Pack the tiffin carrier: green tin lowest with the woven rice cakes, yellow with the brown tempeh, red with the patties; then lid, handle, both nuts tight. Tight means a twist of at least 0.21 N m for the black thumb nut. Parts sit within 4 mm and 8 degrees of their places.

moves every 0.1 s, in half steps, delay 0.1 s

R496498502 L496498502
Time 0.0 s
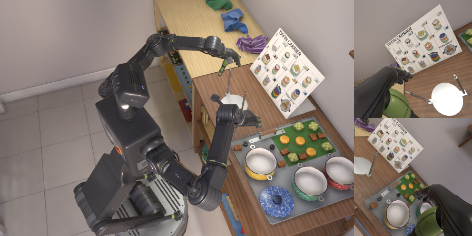C553 R562781447500600500583500556096t515488623i521606624m504606625r487607622l472604602e518752363 L560794545500600500417500445096t515512623i521394624m504394625r487393622l472396602e471768563

B503500505
B511499518
R499498503 B521498535
B529497550
B536497560
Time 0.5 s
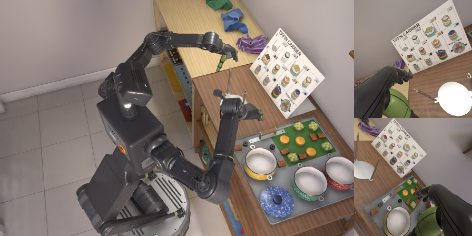C553 R567781458501600501579499561096t515488623i521606624m504606625r487607622l472604602e527752370 L557793556500600500421500439096t515512623i521394624m504394625r487393622l472396602e470768567

B539497566
B539497565
B535498560
B529498549
B520498535
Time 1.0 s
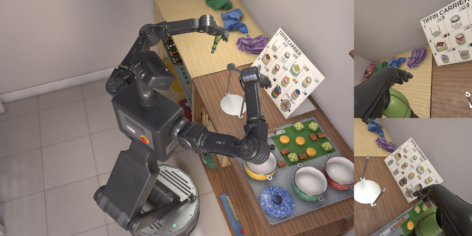C553 R582782503500600500561500579096t515488623i521606624m504606625r487607622l472604602e566752408 L549795595499600499438499421096t515512623i521394624m504394625r487393622l472396602e459768584

B510499518
hold
hold
hold
hold
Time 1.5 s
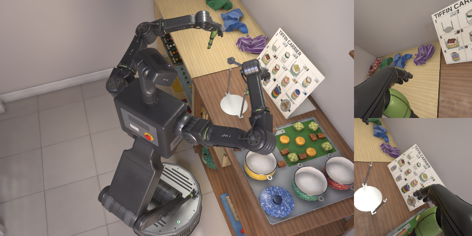C553 R582781507500600501559499581096t515488623i521606624m504606625r487607622l472604602e570752413 L546793598500600500441500420096t515512623i521394624m504394625r487393622l472396602e457768586

hold
hold
hold
hold
hold
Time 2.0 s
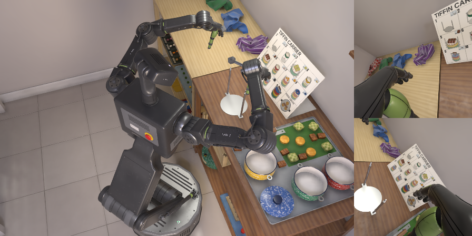C553 R583782508500600500559500581096t515488623i521606624m504606625r487607622l472604602e570752414 L546794599499600500441499420096t515512623i521394624m504394625r487393622l472396602e457768585

hold
hold
R495500504502502504500
R490500507507506510500e498502496
R486502508512508517500e497502493
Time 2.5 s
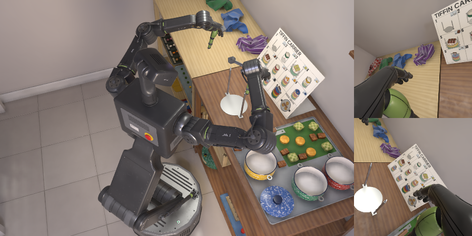C553 R582782508498600501560500580096t515488623i521606624m504606625r487607622l472604602e570752414 L546794599499600500441499420096t515512623i521394624m504394625r487393622l472396602e457768585

R481502512517512523500e496504491
R479500518520516531500e498504490
R478498520523520538500e497506488
R478494525528524545500e494506487
R477492527531528552500e494510485
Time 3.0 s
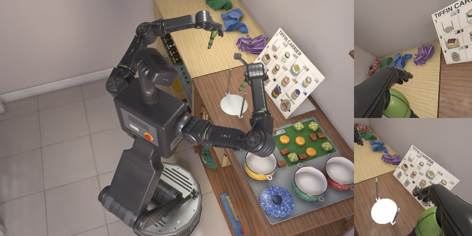C553 R577782513472594521570505571096t515488623i521606624m504606625r487607622l472604602e569753411 L546794599499600500441499420096t515512623i521394624m504394625r487393622l472396602e457768585

R480484528534532559500e493510483
R486474528535538567500e494512481
R498466527537544576500e494514481
R513460525540546583500e493516479
R528454520543550590500e493518479
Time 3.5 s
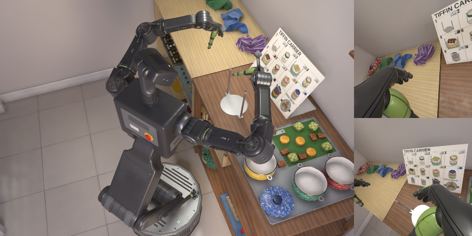C553 R573773524438542566579538549096t515488623i521606624m504606625r487607622l472604602e567756406 L546794599499600500441499420096t515512623i521394624m504394625r487393622l472396602e457768585

R549452512544554598500e492518477
R570454500546558607500e491518478
R592462487547560610500
R611478470552562615500
R629498451556564620500
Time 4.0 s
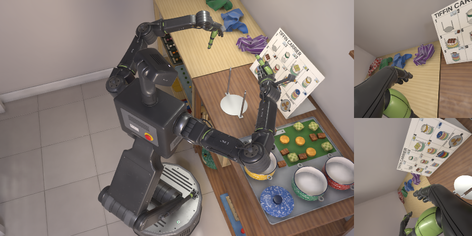C553 R593761525476466591543580541096t515488623i521606624m504606625r487607622l472604602e565760401 L546794599499600500441499420096t515512623i521394624m504394625r487393622l472396602e457768585

R638524430557566622500
R638554410559570623500
R628584393563574621500e492526482
R612608380568576617500e495530483
R585612383562572604500e496530485
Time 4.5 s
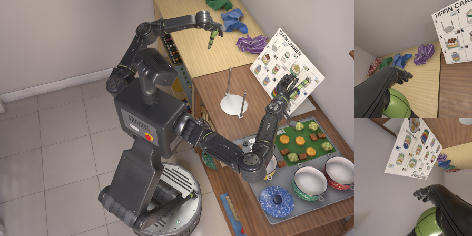C553 R633774501579459545489563577096t515488623i521606624m504606625r487607622l472604602e563768395 L546794599499600500441499420096t515512623i521394624m504394625r487393622l472396602e457768586

R557594404552560586500e497528488
R532570432543546569500e502526495
R516548452535534557500e503524497
R510534459534530553500e499520494
R508524457535530550500e500522496
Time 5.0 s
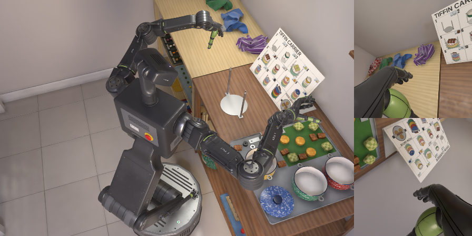C553 R647798479598519496500518598096t515488623i521606624m504606625r487607622l472604602e562775392 L546794599499600500441499420096t515512623i521394624m504394625r487393622l472396602e457768586

R507516451537534550500e497522493
R510506441538538549500e494518492 L497498499
R507496430542542552500e491520489
R499490418544548553500e488520488
R490492406544548553500e479524481
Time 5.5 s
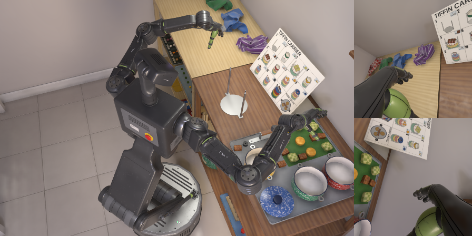C553 R649802463573566482533490594096t515488623i521606624m504606625r487607622l472604602e561781390 L546794599499600500441499420096t515512623i521394624m504394625r487393622l472396602e457768586

R479502396539546551500e471520478
R468516394531540548500e466520476
R456532397525532544500e460528473
R449542407519524540500e456530473
R446550419516518537500e455526476
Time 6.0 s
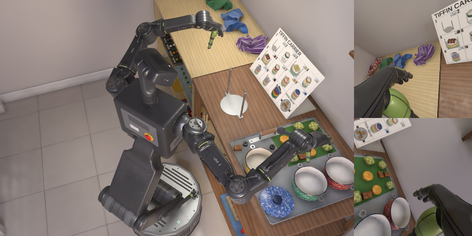C553 R641808435529595488570488571096t515488623i521606624m504606625r487607622l472604602e552787383 L546794599499600500441499420096t515512623i521394624m504394625r487393622l472396602e457768586

R447550433513512531500e458524479
R451544447514508527500e465522485
R459536461511506521500e471520488 Le504500498
R468528472509504516500e477518492
R478516483507502510500e485514496
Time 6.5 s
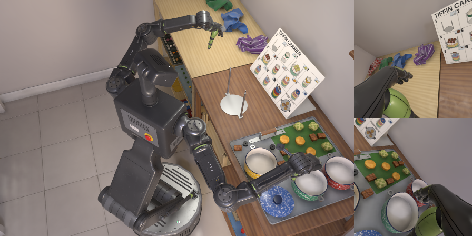C553 R628821420504600498578498563096t515488623i521606624m504606625r487607622l472604602e541794378 L546794599499600500441499420096t515512623i521394624m504394625r487393622l472396602e457768585

R486508493502502506500
R494502496
hold
R498496501500500500500
hold
hold
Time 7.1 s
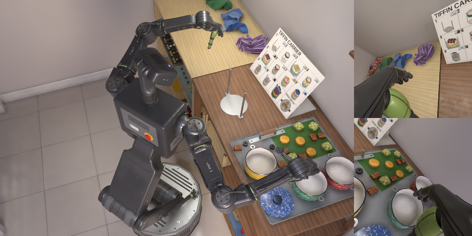C553 R626823418500600500578500562096t515488623i521606624m504606625r487607622l472604602e539795377 L546794599499600500441499420096t515512623i521394624m504394625r487393622l472396602e457768586

hold
R496496502
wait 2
R498496501
hold
L501502497497500497500
L507506491491500495500
L510510483485500491500
L516512476481500486500e498506501
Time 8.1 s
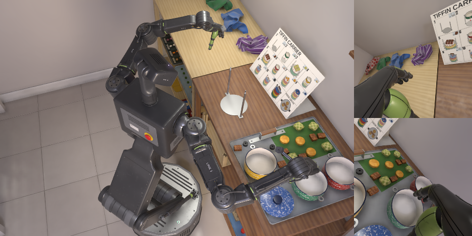C553 R625823418500600500578500562096t515488623i521606624m504606625r487607622l472604602e539795377 L548795597502600495441497420096t515512623i521394624m504394625r487393622l472396602e457769586

L522514469475500482500e496506502
L525512461468498481500e499512503
L529512455460496478500e502516506
L531510450455494476500e499520507
L532506443448492475500e497522508
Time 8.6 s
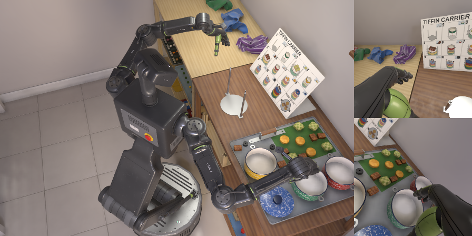C553 R625823418500600500578500562096t515488623i521606624m504606625r487607622l472604602e539796377 L555799586519593467441484421096t515512623i521394624m504394625r487393622l472396602e457772587

L533496440441490473500e492524508
L533488440432486473500e492524508
L532476443423482472500e495528509
L530466448415480475500e495534509
L528454460409476476500e489536509
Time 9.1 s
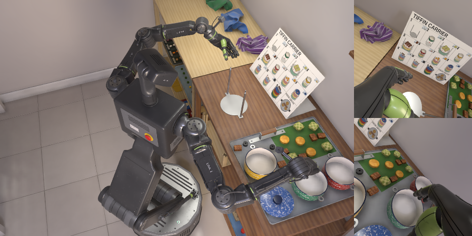C553 R625823418500600500578500562096t515488623i521606624m504606625r487607622l472604602e539796377 L566794568545550426443452434096t515512623i521394624m504394625r487393622l472396602e455778589

L525446476402472479500e489534509
L521436493393470483500e492536508
L519432514385468486500e492538506
Re500498500 L518434536382468488500e491536504
L515438555377468487500e493532505
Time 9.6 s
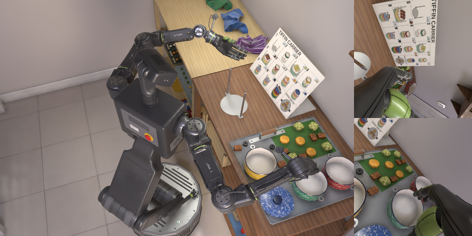C553 R625823419500600500578500562096t515488623i521606624m504606625r487607622l472604602e539796377 L574775566568465435445418486096t515512623i521394624m504394625r487393622l472396602e452788591

L509444568376468490500
L507456573379470493500
L505460567385472491500
L503466558392476487500
L499470544399478487500
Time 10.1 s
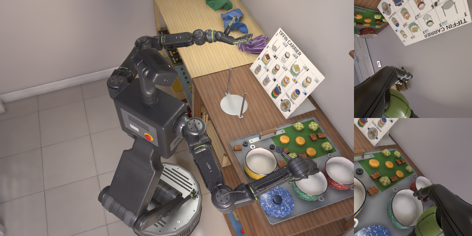C553 R625823419500600500578500562096t515488623i521606624m504606625r487607622l472604602e539795377 L577761587570432521433447552096t515512623i521394624m504394625r487393622l472396602e452794592

L496472532403478487500
Re500502500 L494474522409478487500e528484488
L490482517412478488500e530480489
L485494522412478488500e529484487
Re500500500 L478518535408472494500e527488486
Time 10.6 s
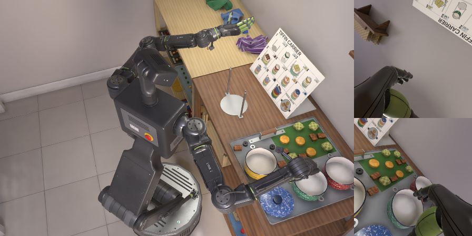C553 R625823418500600500578500562096t515488623i521606624m504606625r487607622l472604602e539795377 L576757596554473580418507557096t515512623i521394624m504394625r487393622l472396602e458792589

Re500500500 L473548553403470502500e521490489
L469576564405470512500
L464586563414476517500
L462592553422482521500
L461592541426488521500
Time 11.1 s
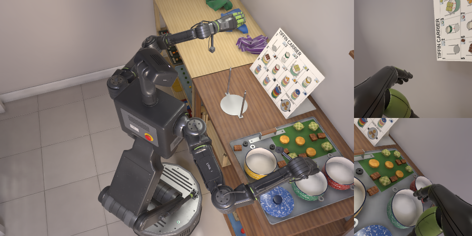C553 R625823418500600500578500562096t515488623i521606624m504606625r487607622l472604602e539795377 L568777611530550581406532515096t515512623i521394624m504394625r487393622l472396602e462791587

L462586527430494519500
L464576518433498516500
L464566507436502512500
L466554497439504509500
L467542490444506507500e493510503
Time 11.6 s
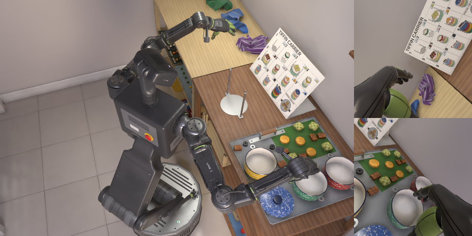C553 R625823419500600500578500562096t515488623i521606624m504606625r487607622l472604602e539795377 L558801614516592535402519496096t515512623i521394624m504394625r487393622l472396602e460795588

L470532487447508503500e491508504
L472522486451508502500e493506503
L474514485454508500500e494506502
L478506483460508498500e492508501
L478502485463508496500e496508502
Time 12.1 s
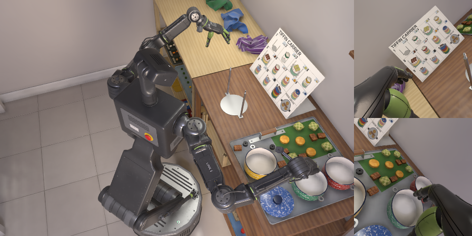C553 R625823419500600500578500562096t515488623i521606624m504606625r487607622l472604602e539795377 L551808608515598489401514495096t515512623i521394624m504394625r487393622l472396602e458798589

L482498488468508496500e497506499
L483496490472506495500e496506502
L483496492476506495500
L487494495482506494500
L489494496488504497500
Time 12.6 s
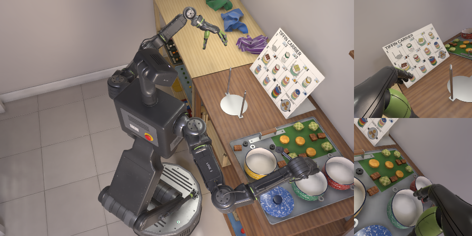C553 R625823419500600500578500562096t515488623i521606624m504606625r487607622l472604602e539795377 L546807604517591461402518498096t515512623i521394624m504394625r487393622l472396602e456800590

L492494497490502498500
hold
hold
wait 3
L496496500
hold
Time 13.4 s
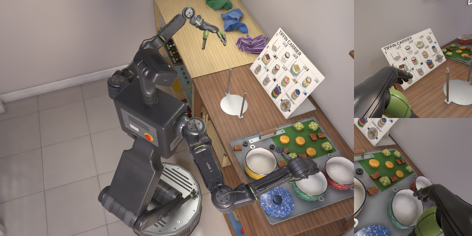C553 R625823419500600500578500562096t515488623i521606624m504606625r487607622l472604602e539795377 L546807604518589457402519498096t515512623i521394624m504394625r487393622l472396602e456801590

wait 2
Ri500501500
Rt500496498i500506497m500503498r500501500
Rt499488494i500512494m500510494r500506497l500503498
Rt499482489i500519488m500518488r500510494l500507495
Rt501480485i500520486m500518487r500519487l498515488
Rt500487490m500511492r500514489l498516486
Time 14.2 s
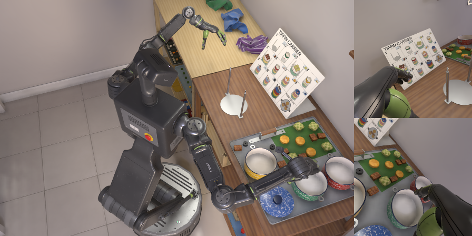C553 R625823419500600500578500562096t515477618i521615620m504616619r487612619l472606601e539795377 L545806604518589457402519498096t515512623i521394624m504394625r487393622l472396602e456801590

Rt501494494i500508492m500508493
Rt500498497m500504496r500507494
Rt500499498l499504495
R500500500t500505505i500489509m500491508r500492507l502492508 Lt500492501i500507501m500508500r500508500l500506503
R508508503t500512509i500487510m500488510r500488510l502489511 Lt500489501i500512501m500512500r500512500l500509505
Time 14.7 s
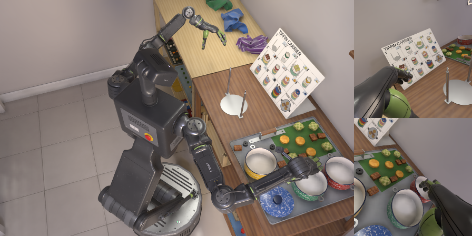C553 R625823419500600500578500562096t515464606i521630607m504630608r487630605l470623586e539795377 L545806604518589457402519498096t515512623i521394624m504394625r487393622l472396602e456801590

R518518507t500512509i500486510m500488509r500487510l502489510 Lt500487501i500514501m500512500r500512500
R533532512t500510506i500487508m500488508r500487508l501488509 Lt500488500i500511500m500512500r500512500l501506503
R543544514i500489507m500489507r500487507l500490507 Lt500497500i500501500m500501500r500506500l501506502
R550558515t500503502i500489506m500489506r500487505l500490506 Lt500489500i500505500m500503500r500506500l501507502
R550562515t500503502i500488504m500488503r500488502l500492505 Lt500495500m500505500r500505500l500504501
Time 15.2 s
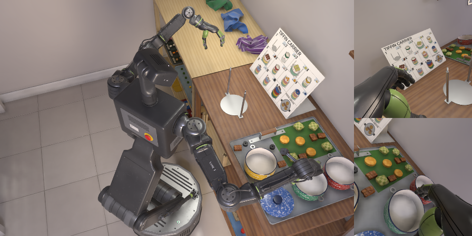C553 R633830421500600500578500562096t515478617i521611622m504612622r487610620l472606601e545796380 L545806604518589457402519498070t515496624i521411626m504410625r488411622l473407608e456801590

R543558514t500505503i500489502m500489501r500494500 Li500504500m500505500r500504500l500504501
R531548511t500507504m500494500r500496500 Li500503500m500505500
R520534507t500507504m500495501r500497500 Lt500490500i500505500m500502500
R511518504t500511504 Lt499500500i500500499
R503506503t500512502m500498500 Lt500502500i500499500m500501500
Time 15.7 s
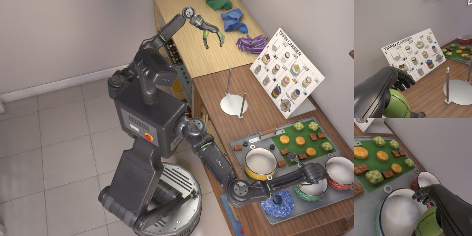C553 R644845424500600500578500562096t515487623i521597625m504598625r488598622l472598606e554797384 L546806604518589457402519498055t515486625i521417626m504415625r488415622l473413609e456801590

Rt500504501i500497501m500499500 Li500498500
Rt500498500i500499500l500501499
Rt500502500l500499500 Lt500501500
Ri500501499
Ri500501500l501498501
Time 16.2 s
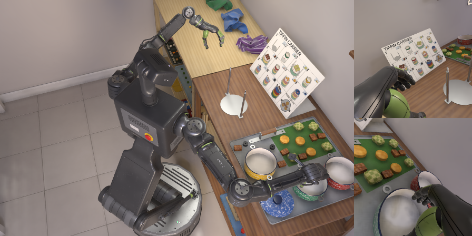C553 R644846425500600500578500562086t515495625i521595625m504596626r488597622l472597606e554797385 L545806604518589457402519498060t515491625i521415625m504416625r488415622l473413609e456801590

R498502501
R498514505500498500500
R499528507500496500500t500493500i500503501m500507500r500507500l500505498
R500544504
R498550501i500506499l499505497
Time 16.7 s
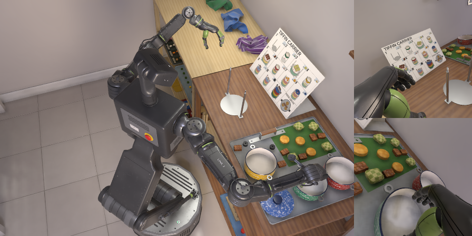C553 R645851426500600500577500564091t515494624i521599626m504600626r487601622l473599605e556798385 L545806604518589457402519498060t515491625i521415625m504416625r488415622l473413609e456801590

R496542500
R496526500t500494498i500509496m500508497r500507498l500504498
R497512499t500487494i500517491m500513494r500513494l499516489
Rt498486493i500515492m500512494r500513494
Rt499486492m500509495r500509495l499511491
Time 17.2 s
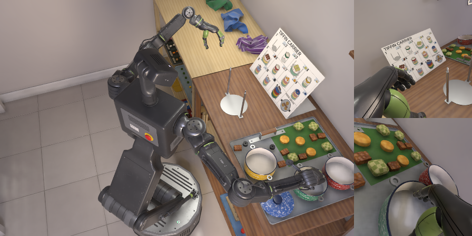C553 R645859426500600500577500564096t515487623i521608623m504608623r487610620l472605602e556799386 L546806604518589457402519498060t515491625i521415625m504416625r488415622l473413609e456801590

R498496501t499483491i500504497m499510495l499509493
Rt503479489m499510495r500505496l498508493
Rt506476487m499511495r500505496l498509492
Rt506474487l498507493
Rt506483493i500498501m500506499r500504499l498505496
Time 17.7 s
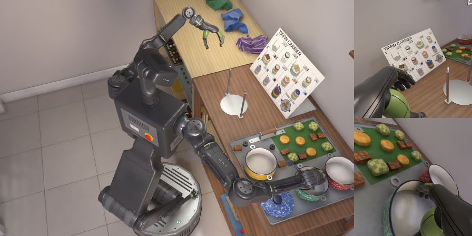C553 R645860426500600500577500564096t509492622i521617617m504613619r488616615l473611598e556799386 L546806604518589457402519498060t515491625i521415625m504416625r488415622l473413609e456801590

Rt506494498i500494503m500502500r500503499 L496498500
Rt506506501i500488505m500498501
Rt504511502i500488504m500496501
Rt503502500i500497501m500499500
Rt501491497i500505498m500503499
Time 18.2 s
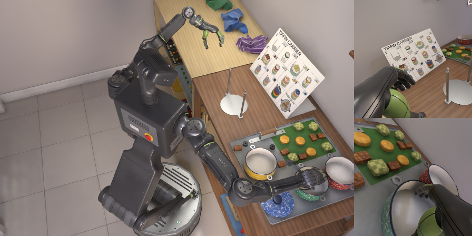C553 R645859426500600500577500564096t514498624i521606622m504612620r488618614l472613596e556799386 L545806604518589457402519498060t515491625i521415625m504416625r488415622l473413609e456801590

Rt501484496i500508497m500505499
Rt501482495i500507497
Rt502482495i500505498m500503499
Rt502483495
Rt503483494i500502499
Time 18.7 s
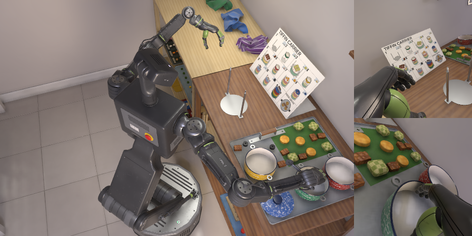C553 R645859426501600500577500564096t512495623i521615618m504613620r488617615l473612597e556799386 L545806604518589457402519498060t515491625i521415625m504416625r488415622l473413609e456801590

Rt503483494i500502499m500505498
Rt504483494
hold
hold
R496482500
R494464502
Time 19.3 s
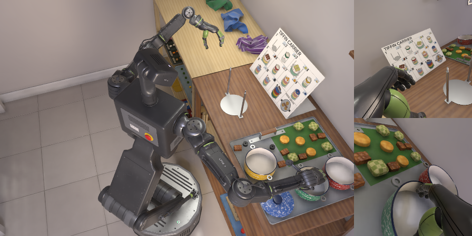C553 R645859426501600500577499564096t512492622i521616617m504613620r488617615l473612596e556799386 L545806604518589457402519498060t515491625i521415625m504416625r488415622l473413609e456801590

R489438515e494496496
R478422529
R464422548
R454434565
R449442574500502500500
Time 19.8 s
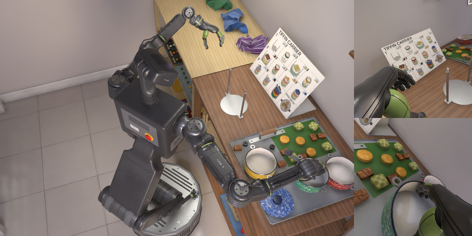C553 R639843434500600500577500564096t512491622i521616617m505612620r488617615l473612597e553796383 L545806604518589457402519498060t515491625i521415625m504416625r488415622l473413609e456801590

R445444576e500494500
R444446576e503496501
R446446577500502500500e514492507
R447448579e523494514
R448448581t503485494
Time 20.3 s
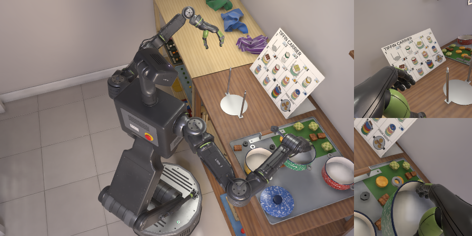C553 R626830452500600500578500562096t512491622i521616617m504612620r488617615l473612597e553794384 L545806604518589457402519498060t515491625i521415625m504416625r488415622l473413609e456801590

R449450583
R448454581500502500500
R449454583
R448456586
R448456586
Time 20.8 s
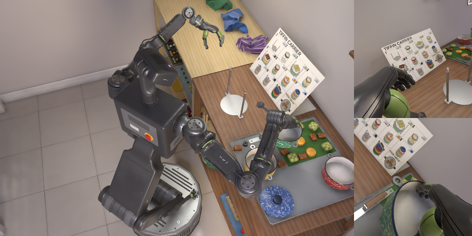C553 R612818474500600500579500561096t513491621i521616617m505612620r488617615l473612597e564791391 L545806604518589457402519498060t515491625i521415625m504416625r488415622l473413609e456801590

R450456587500502500500
R450460587
R448462587
R448464587
R446468588499502498500e550480607
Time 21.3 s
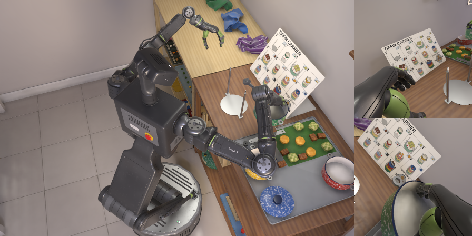C553 R599808498500600500580500560096t513491621i521616617m505612620r488617615l473612597e581789411 L545806604518589457402519498060t515491625i521415625m504416625r488415622l473413609e456801590

R447474590
R447476590
R445482591500500500500
R445486591
R446490593
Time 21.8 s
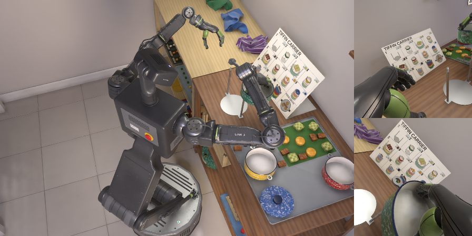C553 R583802525500600500580500559096t513491621i521616617m505612620r488617615l473612597e592782447 L545806604518589457402519498060t515491625i521415625m504416625r488415622l473413609e456801590

R445492591502502499500e492464603
R450492582e483452588
R456492571e481456571
R469498550e485474550
R481502528
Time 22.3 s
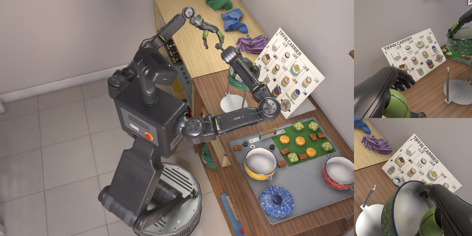C553 R571801546500600500581500559096t513491621i521616617m505612620r488617615l473612597e590774467 L545806604518589457402519498060t515491625i521415625m504416625r488415622l473413609e455801590

R491500510
hold
R499498498500502500500
hold
R497496499
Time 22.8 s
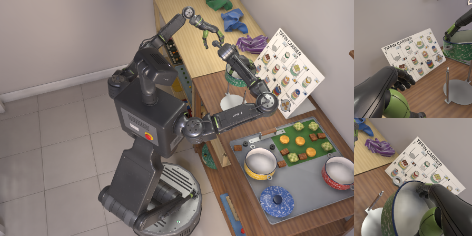C553 R569802550500600500581500558096t513491621i521616617m505612620r488617615l473612597e588773471 L545806604518589457402519498060t515491625i521415625m504416625r488415622l473413609e455801590

hold
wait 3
R498496496
hold
hold
hold
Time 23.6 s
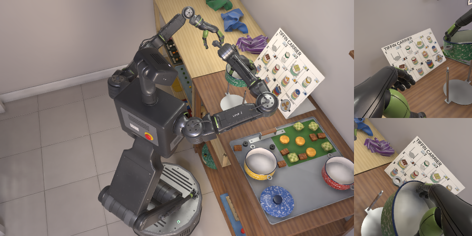C553 R569801549500600500581500558096t513491621i521616617m505612620r488617615l473612597e589773471 L545806604518589457402519498060t515491625i521415625m504416625r488415622l473413609e455801590

R493500505500496496500
R490504511499494494500
R490522511499494494500
R492540508500496496500
R494550502
R497550499
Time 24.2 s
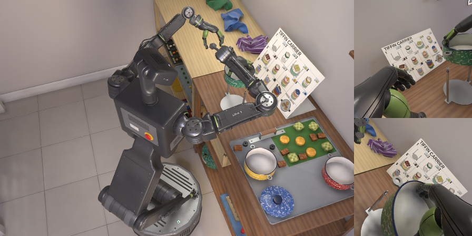C553 R568807552504600500579497561096t513491621i521616617m505612620r488617615l473612597e589775473 L545806604518589457402519498060t515491625i521415625m504416625r488415622l473413609e455801590

R498540496
R498526496
R497510499
hold
hold
